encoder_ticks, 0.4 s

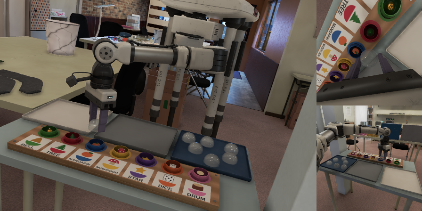R joints -40 99 93 87 -99 -87 -22, 810 -32 72, 0 0 -100, -41 -91 0, 50. Torso joints 511. Base. Camera 1405 417 411, -87 -38 -32, -45 88 17
1592,3169,3111,3034,926,1056,1798,50,511,0,0,2048

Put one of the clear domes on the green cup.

1780,3159,3132,2838,925,1050,1693,49,512,0,0,2048
